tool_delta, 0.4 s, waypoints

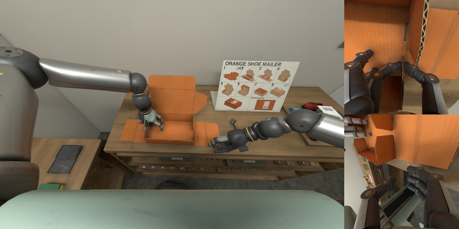R 200 529 215, -70 72 -1, 71 70 3, 24, tips 0 -22 145, 23 21 147, 0 21 147, -23 21 147. L -128 577 360, 1 100 5, -100 1 5, 0, tips 0 12 142, 23 -69 146, 0 -6 145, -23 -65 147. Base. Head 0 53. Camera 595, 0 80 60, 100 0 0

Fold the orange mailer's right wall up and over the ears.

R568562473482477482511t500494500i500504500m500505500r500504500 L501502509499500500506t500499500i500512503m500493503r500501500 B500500500
